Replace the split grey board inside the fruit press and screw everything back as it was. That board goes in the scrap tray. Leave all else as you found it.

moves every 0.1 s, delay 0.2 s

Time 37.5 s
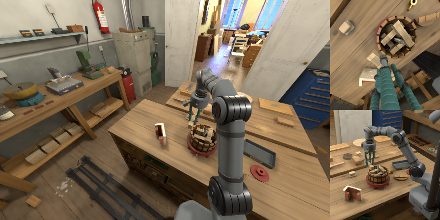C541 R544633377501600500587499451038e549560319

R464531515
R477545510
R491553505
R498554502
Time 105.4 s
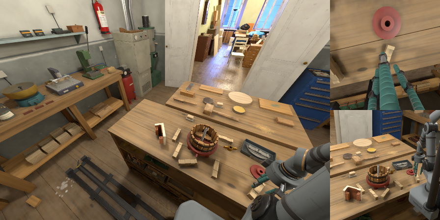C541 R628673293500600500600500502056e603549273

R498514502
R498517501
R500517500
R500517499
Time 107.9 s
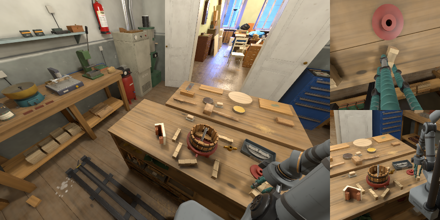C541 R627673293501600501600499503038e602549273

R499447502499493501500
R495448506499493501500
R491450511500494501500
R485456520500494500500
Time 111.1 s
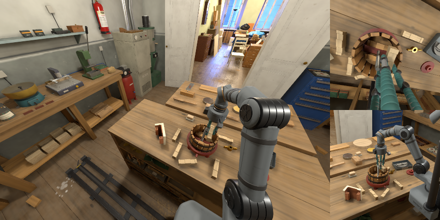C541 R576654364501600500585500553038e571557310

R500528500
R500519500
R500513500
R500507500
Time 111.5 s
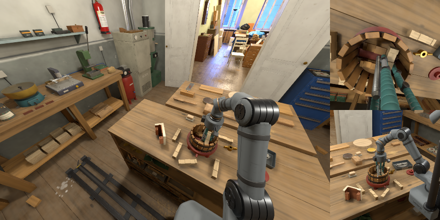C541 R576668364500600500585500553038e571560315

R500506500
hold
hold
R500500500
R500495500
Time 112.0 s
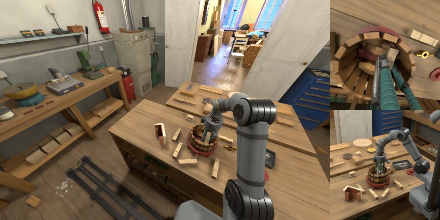C541 R576668364500600500585500553038e571561316

R500494499
R499496498
R499502499
R499506500
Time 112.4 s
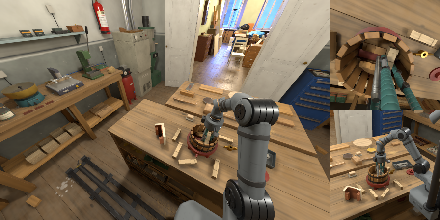C541 R576667364500600500585500553038e571560315

R500507500
R500506500
hold
R500503500
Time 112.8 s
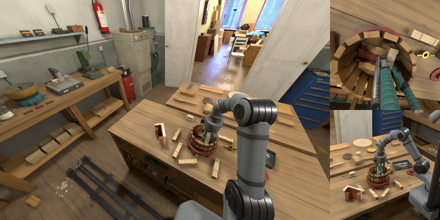C541 R576669364501600501585499553038e571561315

R500503500499500501500
hold
R500503500499500501518
hold
hold
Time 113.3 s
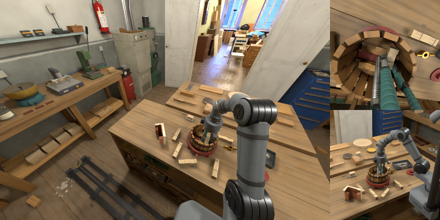C541 R576669364501600501585499553038e571561316

hold
R500499500
hold
R500497501
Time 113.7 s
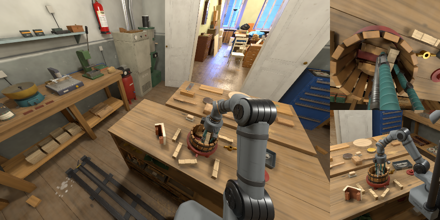C541 R575670363500600500585500553056e571561316

R500484500
R500469499
R500456499
R500448500
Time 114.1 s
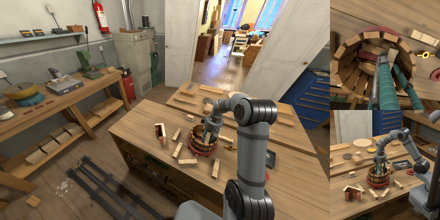C541 R575667363500600500585500553056e571560314

R500445500500504500500
R498447499499509500500
R485456495499513500500
R470469492499515500500
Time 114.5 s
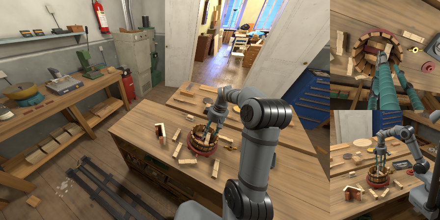C541 R575646363500600501586500551056e570555307

R457484489499517500500
R449495486499517500500
R446500485500516500500
R446501485500516500500
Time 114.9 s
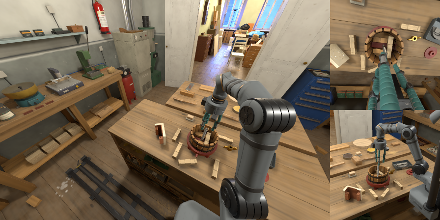C541 R562632360500600500596500528056e561550300

R446503485499517500500
R449508486499517501500
R456521488500516501500
R466535491500516501500
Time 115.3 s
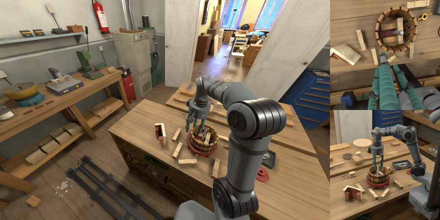C541 R538633354501600500600499504056e550549297

R480546495500517501500
R492552499500517501500
R499555500500516501500
R501554501500516501500
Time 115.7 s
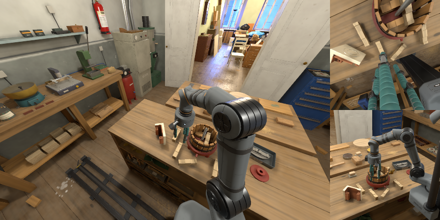C541 R526649350500600500598499480056e543551301

R501548501501517500500
R501539501501516500500
R501522500501510501500
R502507500
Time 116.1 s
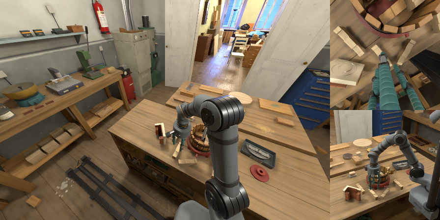C541 R525670350501600499590499457056e538556311

hold
hold
R500507501
R501514501500500499500
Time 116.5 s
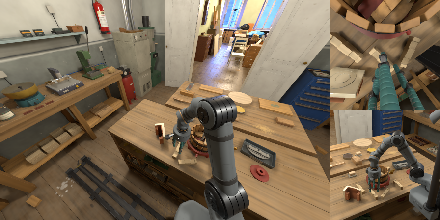C541 R526674350500600500587500451056e538557312

R501517501
R500517501
R500517500
R499515500
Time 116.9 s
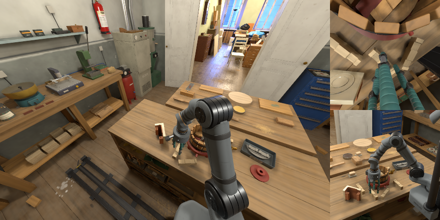C541 R526680351500600500587500451056e537560316

R499509500
hold
hold
R500499500500500500460
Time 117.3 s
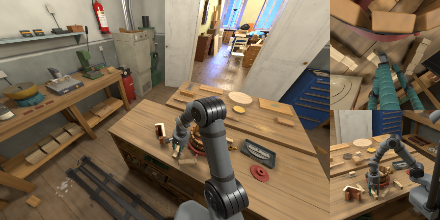C541 R526685351501600500587499451056e536562318

R500500500500500500460
R500500501500500500460
R500500500500500500460
R501500500500500500460
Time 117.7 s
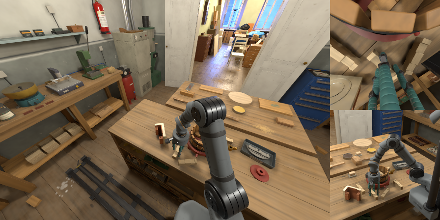C541 R526685351501600500587500451053e536562318

R500500500500500500490
R500500500500500500490
R500500500500500500490
hold
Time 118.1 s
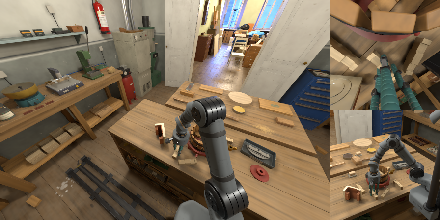C541 R526685351500600500587500451039e536562318

hold
hold
hold
R500487500
R500472500
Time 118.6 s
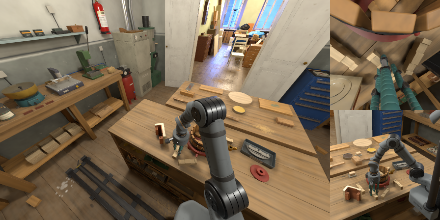C541 R526685351500600500587500451038e536562318

R500459499
R500452499500500500500
R500450500
R500450500
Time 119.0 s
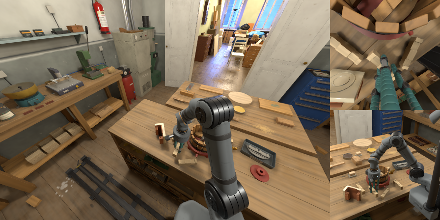C541 R526674351500600500587500451038e538557312

R500450500
R501450500
R507452504499499500500
R516456508
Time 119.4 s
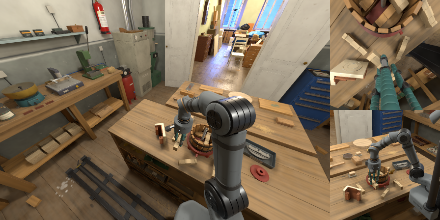C541 R526650351500600501587500451038e543550299

R528468515
R538480520
R543491523
R545497524
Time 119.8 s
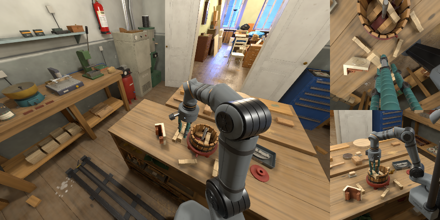C541 R532634354500600500588500452038e547549298

R545500524
R544500523
R538500520501499499500
R530500516
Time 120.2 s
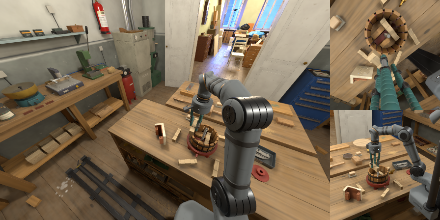C541 R551632364500600499588500452038e555552305

R517500509
hold
hold
hold
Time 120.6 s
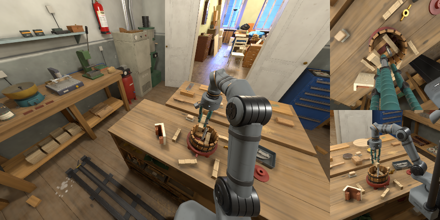C541 R564632370500600500588500453038e561556311

hold
R501514500
R501530499500501501500
R501543499
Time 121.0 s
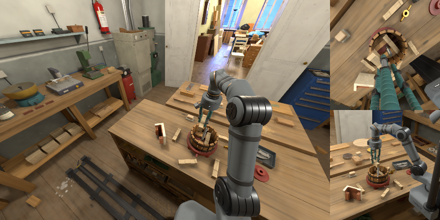C541 R564632370501600500588500453038e561556311

R501548500
R500550500
R499548501
R500539500
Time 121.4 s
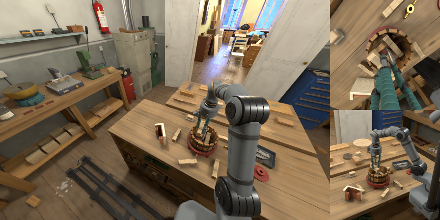C541 R564649370500600500588500452038e562557314

R500528500
R500519500
R500514500
R500508500
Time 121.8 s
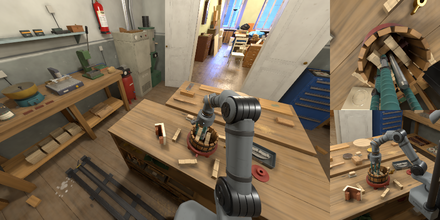C541 R564666370500600500588500452038e562562319

hold
hold
R501502500500500500518
hold
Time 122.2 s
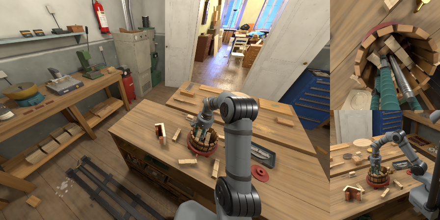C541 R564669370500600500588500452038e562563321

hold
hold
hold
hold
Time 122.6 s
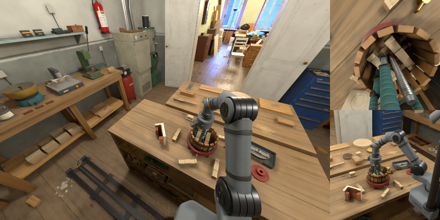C541 R564670370500600500588500452056e562563321

R500498500
R500485500
R500470500
R500457500
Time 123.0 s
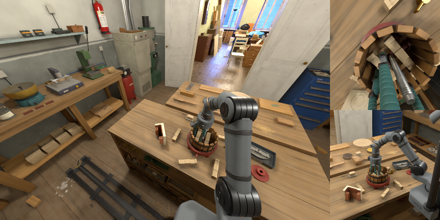C541 R564670370500600500588500452056e562563321

R500451500
R500448500
R499448498
R493454490
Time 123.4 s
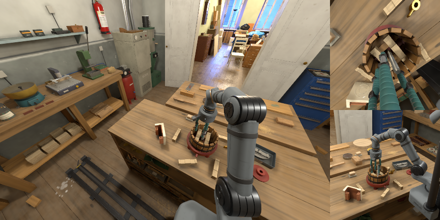C541 R565650370500600501588501452056e562557313

R487463481
R478479469
R473493459
R470500455
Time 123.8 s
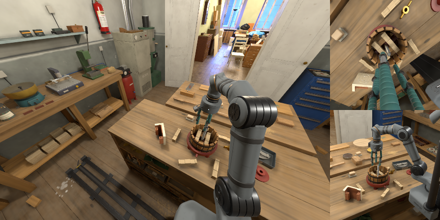C541 R561632365499600501588501452056e559551303

R470501455
R471504456
R471510458
R476524465
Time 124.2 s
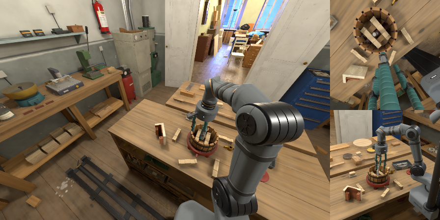C541 R550632348500600501588501452056e556547290

R483537475499501500500
R491547487
R496551495
R499552499
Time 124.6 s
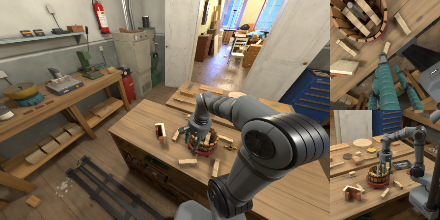C541 R539644333500600501588500452056e551545282

R500551501
R500546501
R500536501
R501520501
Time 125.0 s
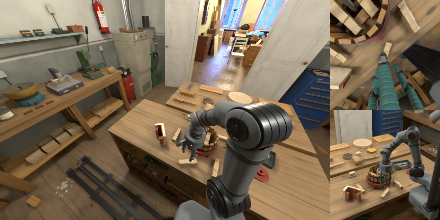C541 R538666332500600500587500452056e547548296

hold
hold
hold
R499507501
